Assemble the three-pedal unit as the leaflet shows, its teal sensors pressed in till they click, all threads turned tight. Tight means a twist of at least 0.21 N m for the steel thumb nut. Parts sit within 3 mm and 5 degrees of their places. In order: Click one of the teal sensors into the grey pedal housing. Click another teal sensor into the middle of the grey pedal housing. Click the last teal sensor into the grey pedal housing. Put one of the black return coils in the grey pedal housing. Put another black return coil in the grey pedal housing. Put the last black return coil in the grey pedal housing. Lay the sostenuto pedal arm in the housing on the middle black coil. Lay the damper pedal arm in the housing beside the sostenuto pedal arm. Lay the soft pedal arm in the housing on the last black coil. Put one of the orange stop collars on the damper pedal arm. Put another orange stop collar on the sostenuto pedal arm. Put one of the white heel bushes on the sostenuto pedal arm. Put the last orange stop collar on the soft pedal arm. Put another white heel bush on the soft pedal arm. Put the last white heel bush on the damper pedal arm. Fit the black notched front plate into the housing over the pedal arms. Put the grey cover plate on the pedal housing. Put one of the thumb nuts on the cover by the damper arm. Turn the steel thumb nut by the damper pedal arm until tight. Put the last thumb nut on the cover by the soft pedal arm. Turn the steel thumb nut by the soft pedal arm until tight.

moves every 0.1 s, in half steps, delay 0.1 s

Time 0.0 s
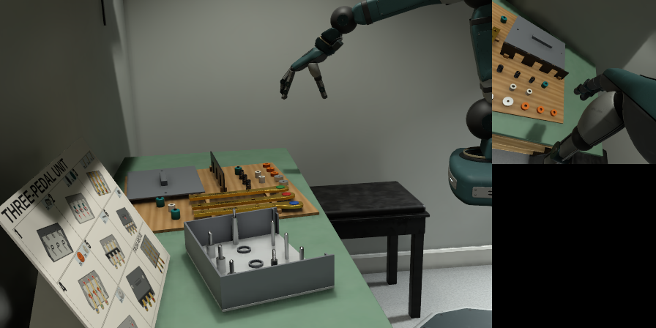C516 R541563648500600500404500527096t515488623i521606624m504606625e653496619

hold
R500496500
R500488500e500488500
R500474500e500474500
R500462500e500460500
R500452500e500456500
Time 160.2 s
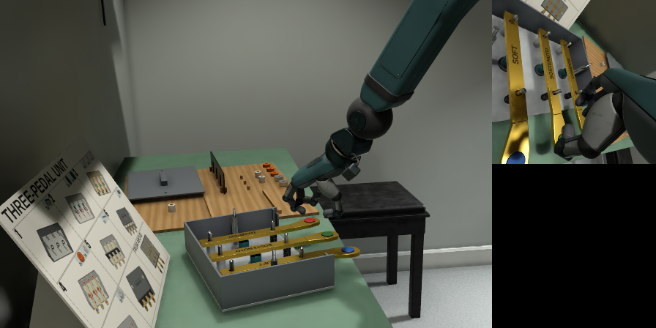C516 R533599499511598518414501552021t517522606i517572607m506543574e590479436

B519499431
R500500502 B517499436
B514499447
B510500462
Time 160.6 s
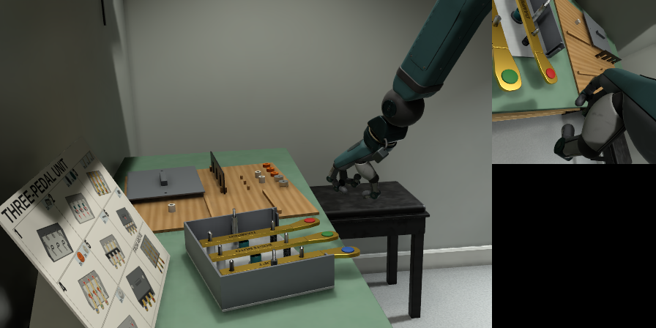C516 R559599526515598515427501568021t517522606i517572607m506543574e604479453

R500500498 B506500481
R498500498 B505500495
B511500503
R500500500 B521500506
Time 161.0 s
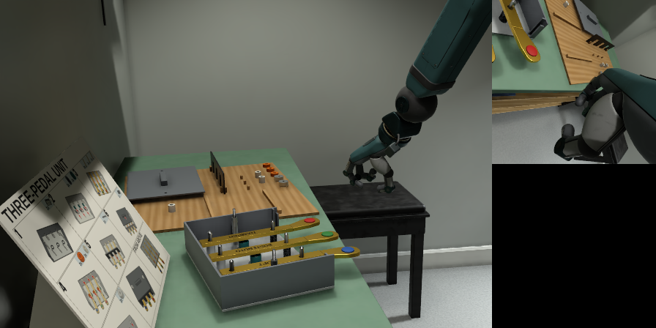C516 R564599530515598514429501571021t517522606i517572607m506543574e607479456

B532500508
B542500510
B550500512
B558501514
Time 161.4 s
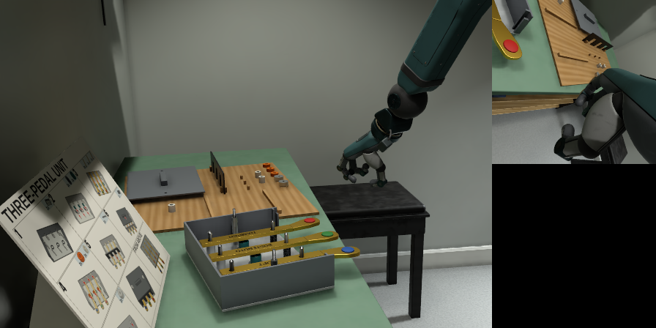C516 R561599545515598515427500569021t517522606i517572607m506543574e606479472

B564501515
B568501515
B571501515
B573501516
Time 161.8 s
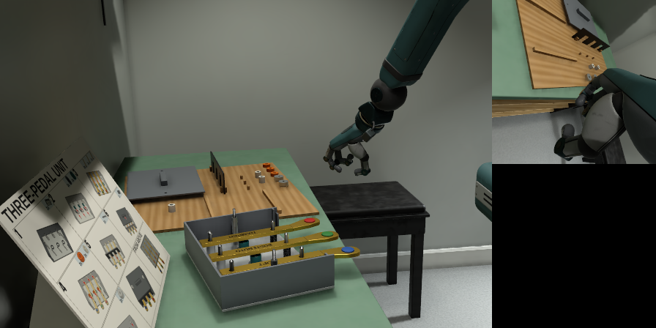C516 R557599565514598515425501566021t517522606i517572607m506543574e605479491

B573501516
B571501516
B567501515
B561501513
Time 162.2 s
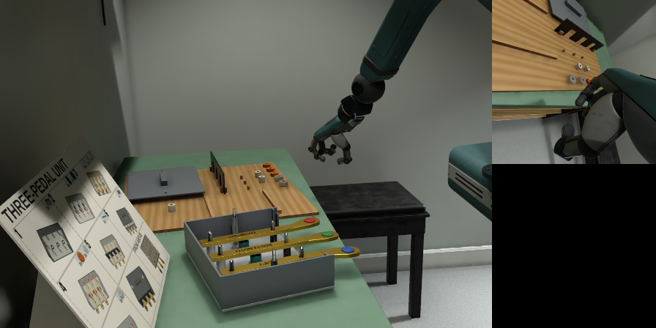C516 R550599594513598516421501562021t517522606i517572607m506543574e602479526

B555501512
B548501510
B539500508
B529500505
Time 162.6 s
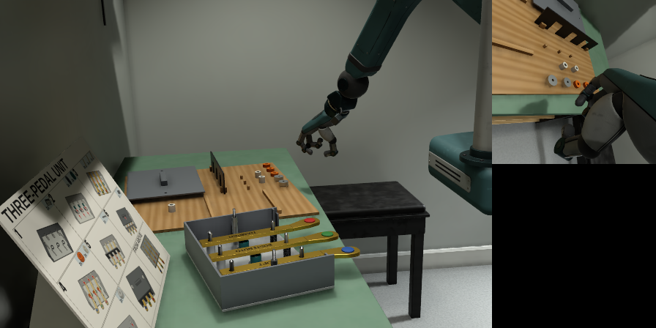C516 R545600612513598516420501559021t517522606i517572607m506543574e599479544

B518500504
B508500503
hold
hold
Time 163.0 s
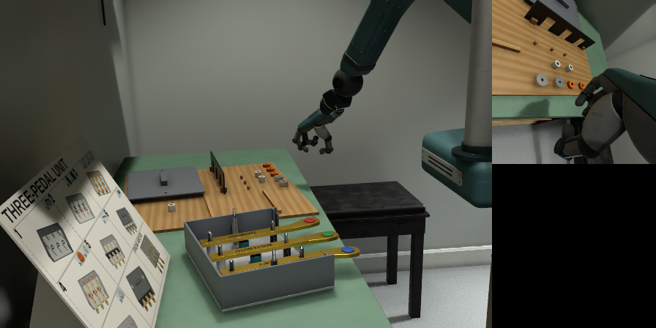C516 R544599615513598516419501559021t517522606i517572607m506543574e598479549

hold
hold
R481506519
R463514541
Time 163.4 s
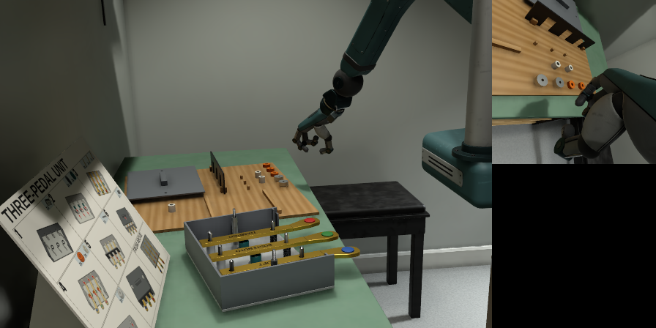C516 R544599615513598516419501559021t517522606i517572607m506543574e598479549

R442522562500498500500
R431526575
R425526579
R427526577
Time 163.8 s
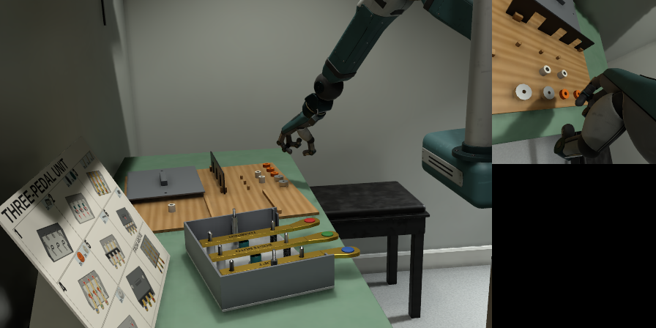C516 R532604629513598516419501558021t517522606i517572607m506543574e592489555

R440520562
R455514545502498502500
R475508524
hold
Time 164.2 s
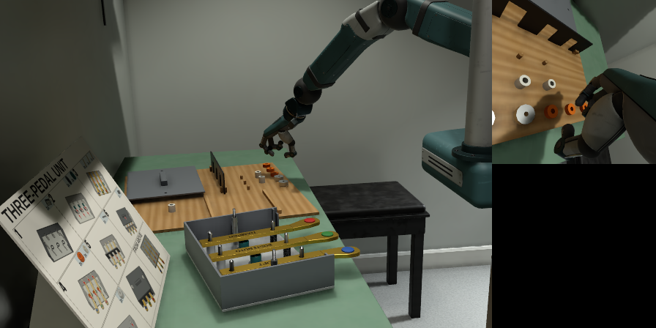C516 R520608640513598516418501558021t517522606i517572607m506543574e586506562

hold
R500498500
hold
R498502500
R496518502
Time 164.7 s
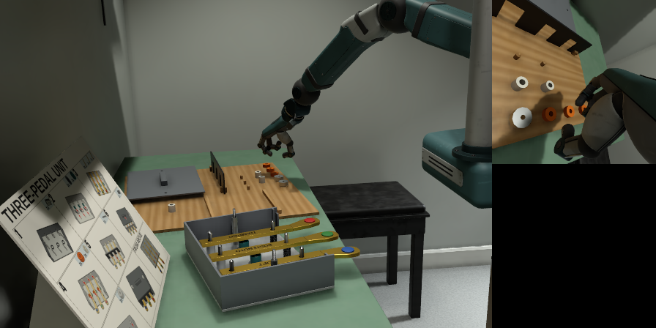C516 R520608641512598517418500558021t517522606i517572607m506543574e586506562

R490536505
R488550505
R488554505
R492548503
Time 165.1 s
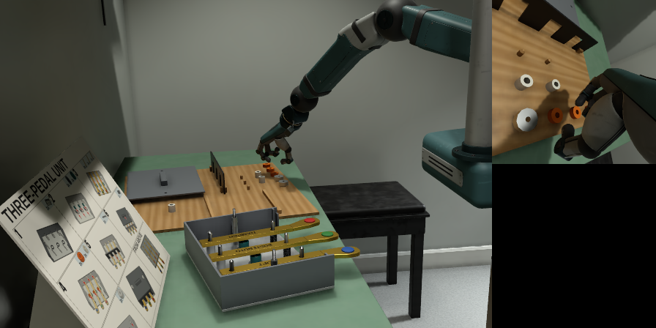C516 R518615642512598517418500557021t517522606i517572607m506543574e584514564

R496540502
R498522500
hold
hold
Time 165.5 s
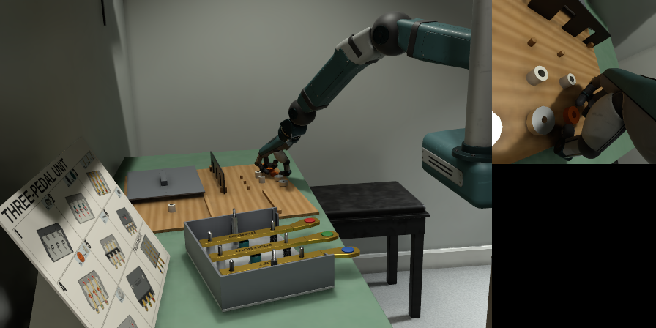C516 R517622642512598517418500557021t517522606i517572607m506543574e583519565

R502500500t500505500i500496500
hold
Ri500496500
R500500500i500496500
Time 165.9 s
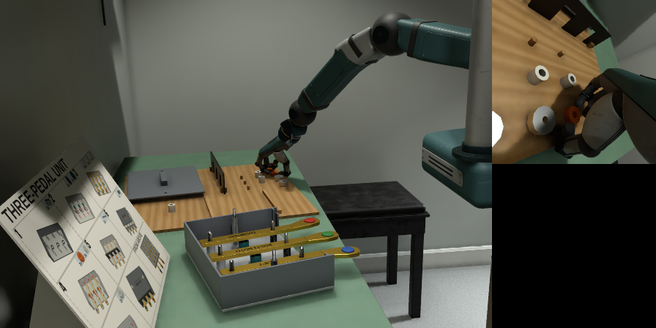C516 R518622642512598517418500557017t517525606i517569607m506543574e583518565

Rt500501500i500496500
Rt500502500i500496500
Rt501503500i501496500
Rt501503500i501496500
Rt500500499i500499500
Rt500501499i500498499m500500498
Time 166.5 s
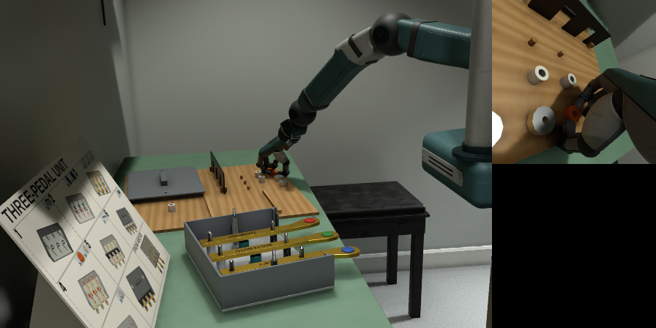C516 R517622642512598517418500557010t518528607i518564608m506543574e583518565

Rt500503498i500497498m500500497
Rt500505499i500496499m500500497
Ri501496499m500500497
Rm500500497
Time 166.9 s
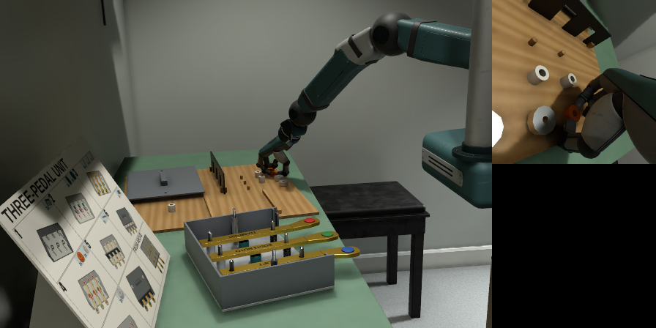C516 R517622642512598517418500557009t517529606i518564607m506543571e583518565

Ri501495499m500500497
R500496500t500502499i500497499m500500497
R500474498t500501499m500500497
R499452488500498500500m500501499
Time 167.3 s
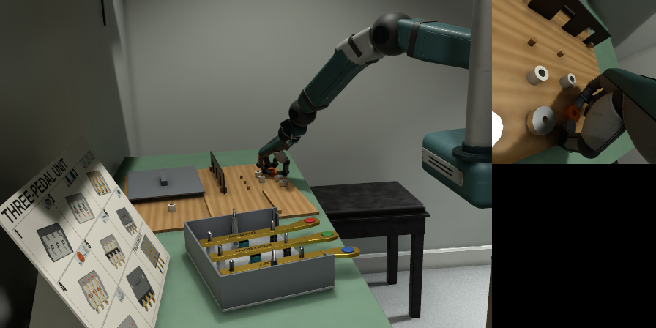C516 R518622642512598517418500557009t517529606i518564608m506543567e583517564

R497450452500494500500
R494466412500490500500m500500501
R493478388500486500500
R492484380500486500500
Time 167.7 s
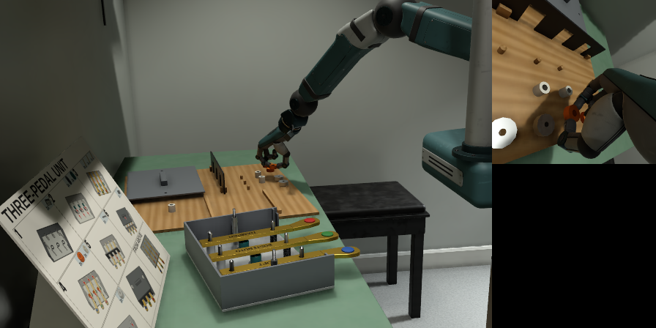C516 R517613630511598518415499553009t517529606i518564608m506544567e583502557

R492486380498484500500
R490488380498484498500t500502499i501496498
R490488378498482498500m500501499
R490488376498482500500t500503499i501495498m500501498
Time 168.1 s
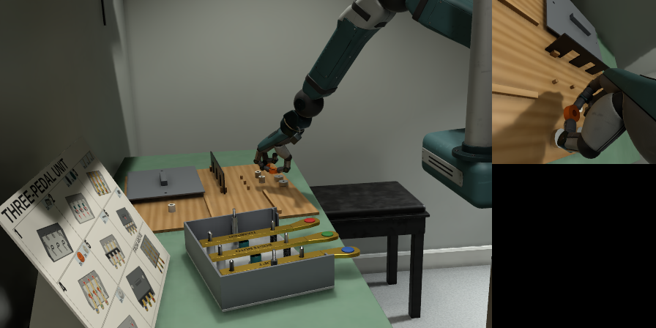C516 R515610606509598519410500544009t517529606i518564608m506544567e582491547

R490488376498482500500m500500497
R490488378498482500500m500500497
R490488378498480498500
R488488377500478498500
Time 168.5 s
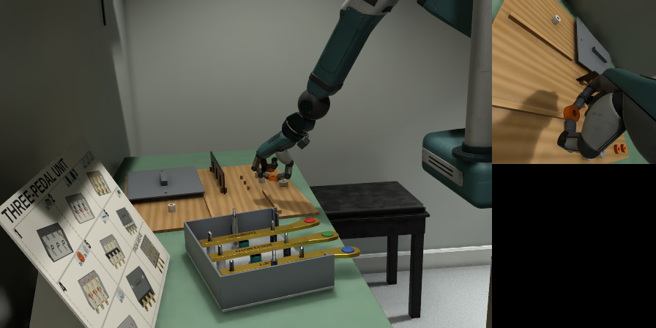C516 R514608585506598520406499533009t517530606i518563607m506544564e582485539

R488488377500478500500
R490488376498478500500
R490486376498478500500
R490486376498476500500
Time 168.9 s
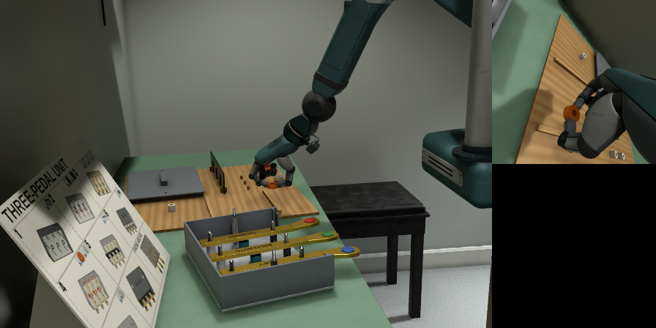C516 R512605557503598521401500516009t517530606i518563607m506544563e581477525

R490488376500476500500
R488488377500474500500
R490488376498474498500
R490492380498476498500
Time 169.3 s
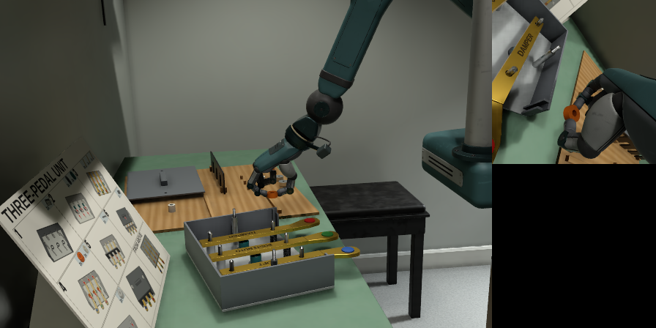C516 R510603533499598521400499499009t517530606i518563607m506544563e582474514

R492510404498480500500
R494528434500486500500
R496524464
R499510484t500501499i500497499
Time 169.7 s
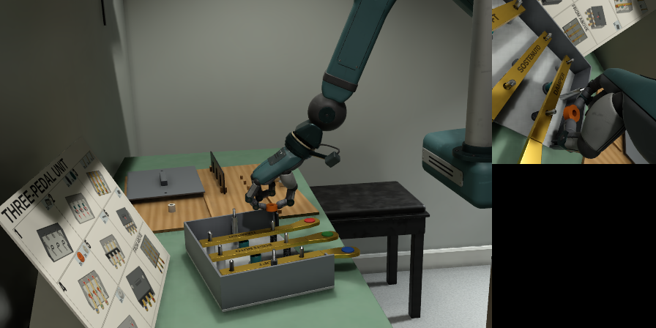C516 R509604518497598521401500487009t517530606i518563607m506544563e580474509

R500500494m500500502
Rm500500503
R500500500500500500500m500500503
R500500500m500500503
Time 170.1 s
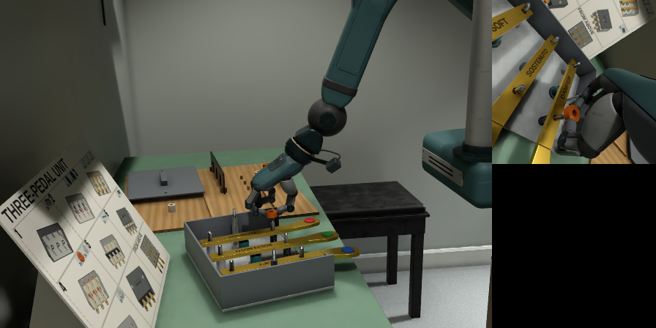C516 R509606516497598520401500486009t517530606i518564608m506544565e579475508

R502502500498502502500
R504508500498504504500
R504518500498504504500
R502526500
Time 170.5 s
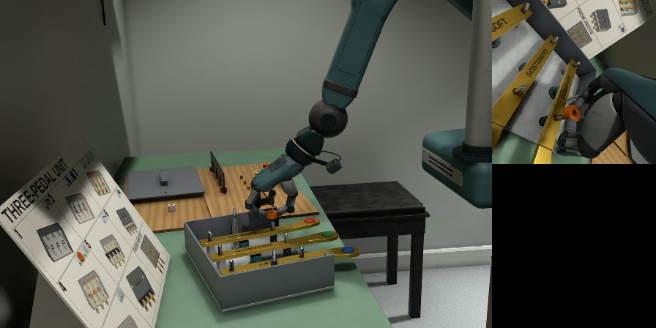C516 R509606516496598520401499487009t517530606i518564608m506544568e578476508

R500528500
R500526500
R502520500
hold
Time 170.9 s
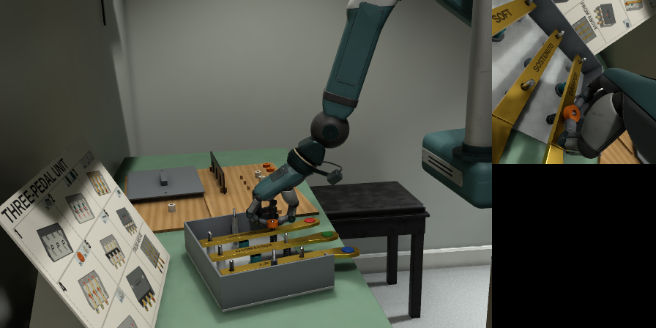C516 R509612516496598519401498488009t517530606i518564608m506544568e575479509

R500502500
hold
hold
Rt500501500i500498499
Rt500501500i500499500
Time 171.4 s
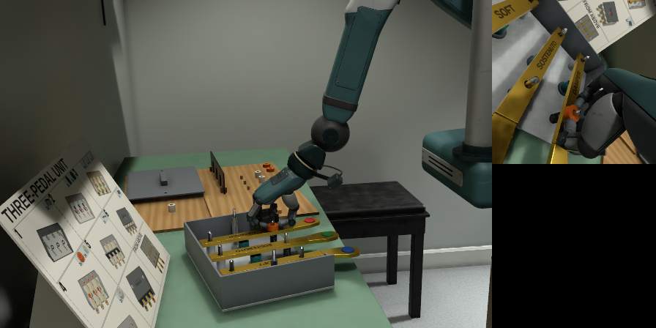C516 R509613516495598519401498488009t517530606i518564608m506544568e574480509

Rt500498500i500502500
Rt499495500i499504500
Rt499493501i499506499m500500502
Rt499495500m500499504
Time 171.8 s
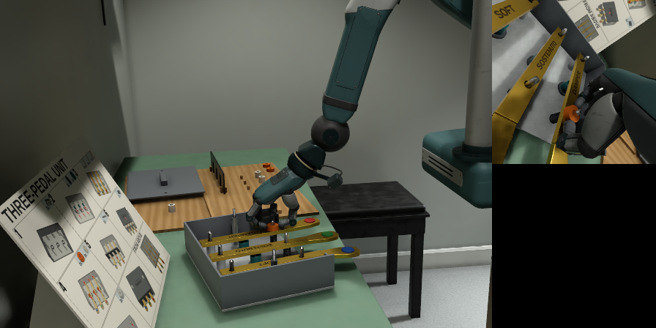C516 R509613516495598519401498488014t517526607i517567608m506544568e574480509

Rt500498500m500499505
Ri500501500
Rm500500502
Rm500500501
Rm500500501
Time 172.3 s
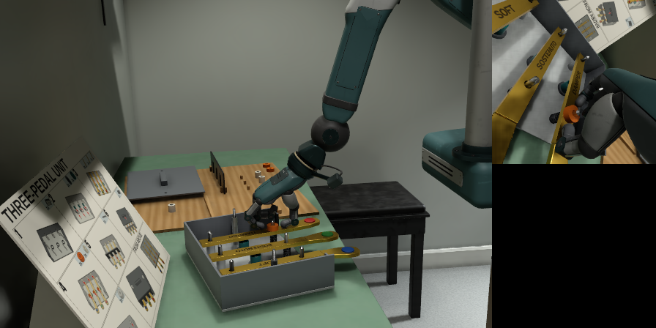C516 R509613516495598519401498488019t517523607i517571607m506543574e574480509

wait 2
R501472514500502500500
R502448532500506500500t500498499i500502500
R506448564500514500500
R508468594500520500500t500499500
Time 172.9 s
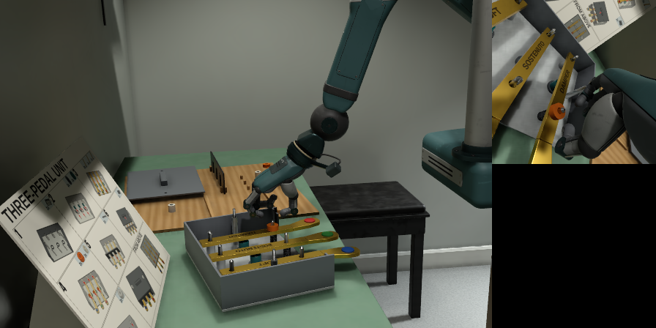C516 R510606522496598520400498493021t517522606i517572607m506543574e579475511

R505486612500524498500
R508498618500524498500
R510502620500524500500
R510504622502524500500
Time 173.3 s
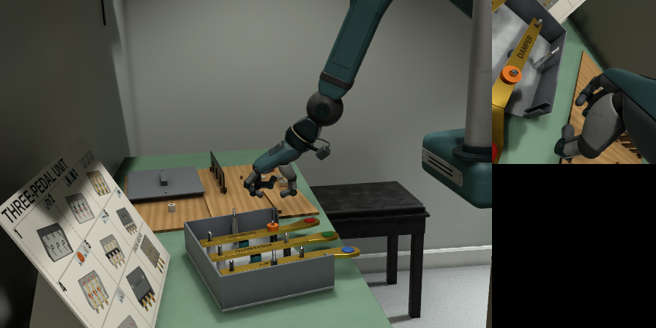C516 R511604544500598519400498510021t517522607i517573607m506543574e581476520

R508504622502524500500
R510504622502522500500
R510504622502522500500
R510504622502520500500
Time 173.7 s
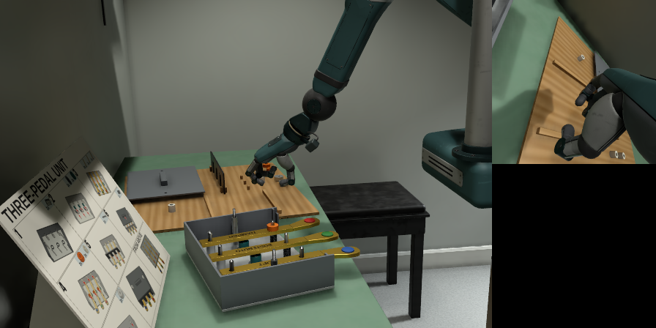C516 R512605565503598520403499523021t517522607i517573607m506543574e582478528

R510504620500520500500
R512502619500520500500
R512502619500518500500
R510504620502516500500
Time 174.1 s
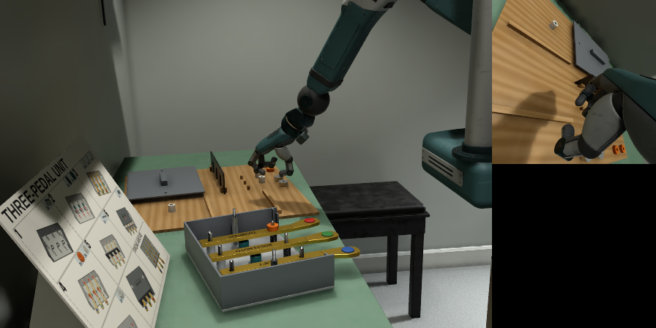C516 R514606592507598518408499539021t517522607i517573607m506543574e583485541

R510504620502516500500
R510504618502516500500
R510502618500516500500
R510504618500514500500
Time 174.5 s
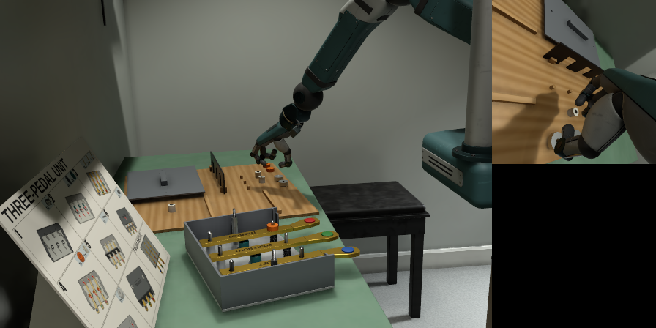C516 R515607613509598518412500547021t517522607i517573607m506543574e583491549

R510504618502514500500
R512504617502512500500
R510502616502512500500
R509502610502512500500
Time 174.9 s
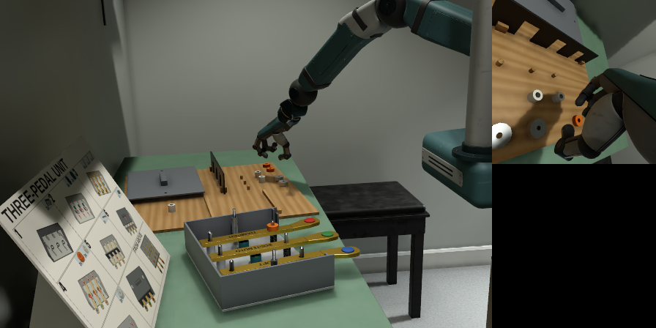C516 R517607637512598517417500556021t517522607i517573607m506543574e584503559

R508502588502508500500
R506502564502506500500
R502502536
hold
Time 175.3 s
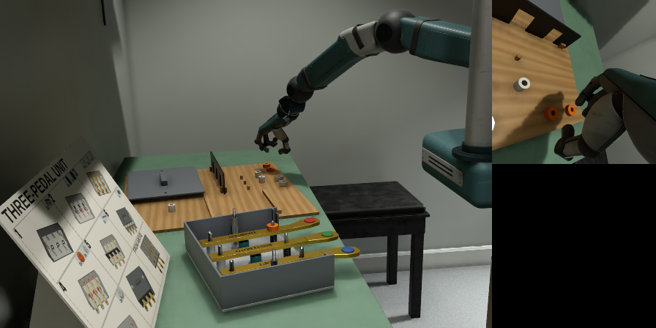C516 R518608653513598516420501560021t517522607i517573607m506543574e586517566

R500500502
hold
R500502500
R494518500
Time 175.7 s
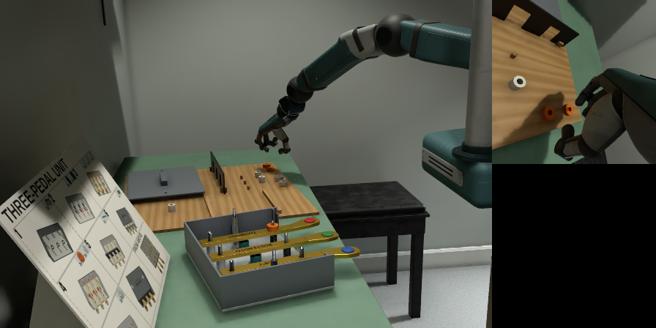C516 R518608654513598516420500560021t517522607i517573607m506543574e586519567

R490536501
R486550501500498500500
R486552503
R492548501
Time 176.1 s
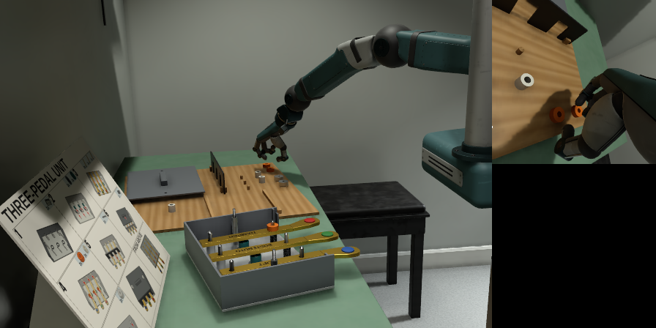C516 R516616654513598516420500560021t517522607i517573607m506543574e585525568

R498540500
R500522500
R500508500
hold
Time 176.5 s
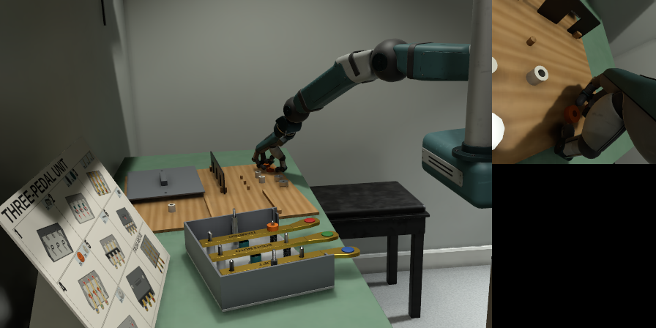C516 R515622654512598517420500560021t517522607i517573607m506543574e584534568

Rt500505500i500495500
hold
hold
Rt501502500i501495501
hold
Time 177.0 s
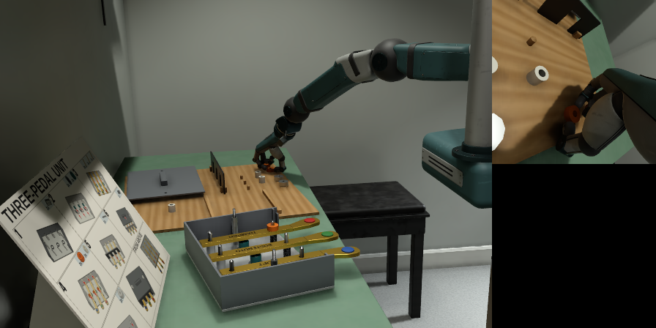C516 R515622654512598517420500560015t517526607i517568607m506543574e584533568

Rt501501500i501495500
Rt500502500i500495500
Rt500503500i500495500
Rt500500499i500499499
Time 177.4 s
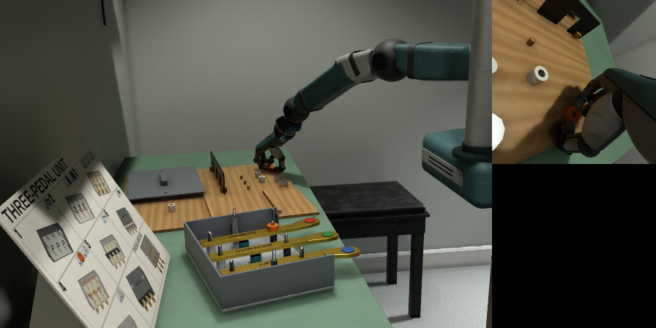C516 R515622654512598517420500560011t518527607i518563608m506543574e584533568

Rt500503498i501497498m500500497
hold
Rt500505499i500496499m500500497
Ri500495499m500500497
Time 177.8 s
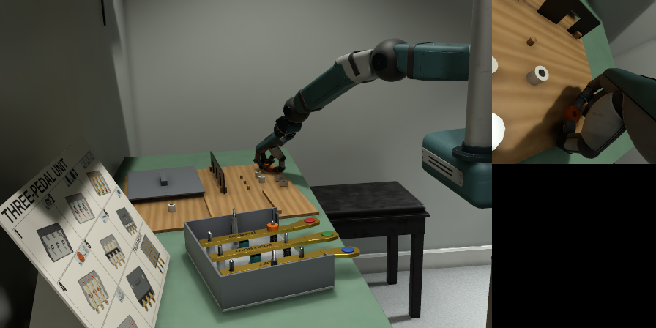C516 R515622654512598517420500560009t517529606i518563607m506543571e584533568

Rm500500497
Ri501495498m500500497
R500496500m500500497
R500474498
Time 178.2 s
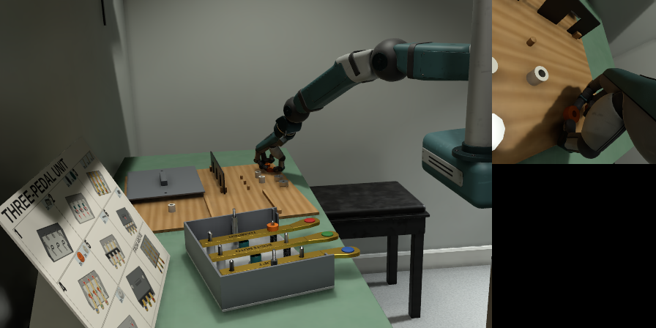C516 R515622654512598517420500560009t517529607i518563608m506543568e584533568

R499452490m500500497
R499450454500496500500
R500464414500492500500
R501476390500488500500m500501498
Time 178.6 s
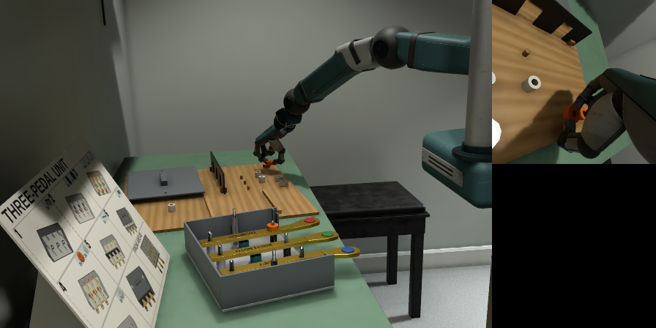C516 R515614648512598517419500558009t517529607i518563608m506543565e583517564

R500482382500488500500
R500486382498488498500
R498486380498486498500
R498486380498486498500
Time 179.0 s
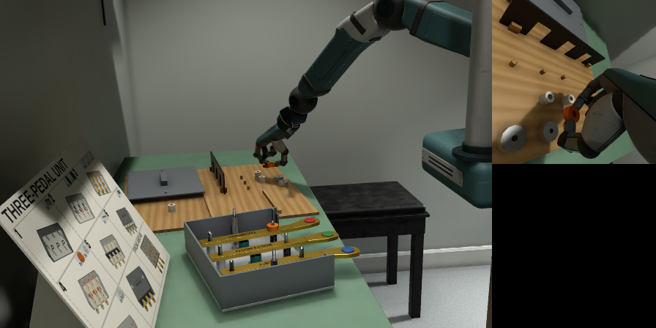C516 R515611628510598518415499552009t517529607i518563608m506544563e583502557

R498486380498486500500
R498486380498484500500
R496486378500482498500
R496486378498482498500
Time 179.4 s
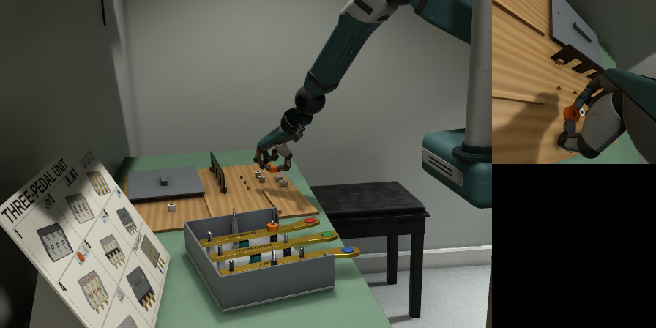C516 R516608601508598520409499541009t517529607i518563608m506544563e583487544

R496488378498482500500
R496488380498482500500
R496486378498480500500
R496486378498478498500
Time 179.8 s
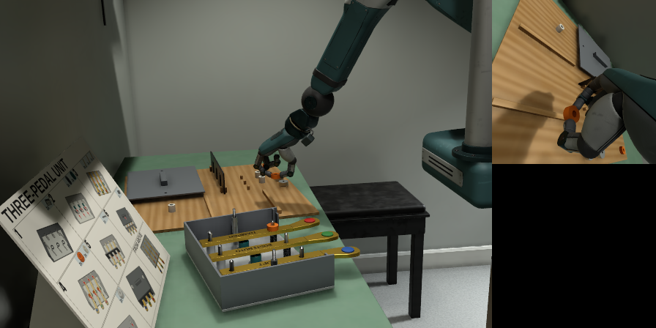C516 R515605577506598520404499529009t517529607i518563608m506544563e583479533

R498486378500478498500
R498486378500478500500
R496486378498478500500
R496486376498476500500
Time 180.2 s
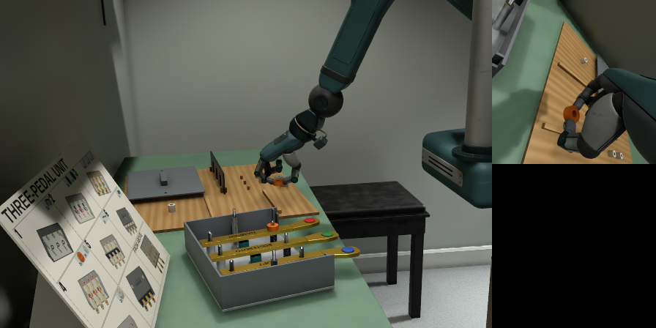C516 R516602556503598521401500516009t517529607i518563608m506544563e584475525

R496488376498474498500
R498486376500474500500
R498486376500474500500
R498486376498474500500
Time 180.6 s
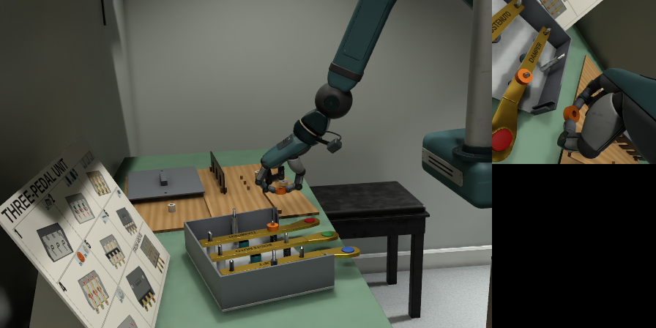C516 R515599529499598521400499496009t517529607i518563608m506544563e586470512

R496490378498474500500
R497502386500474500500
R497518398500476500500
R499536426498484498500
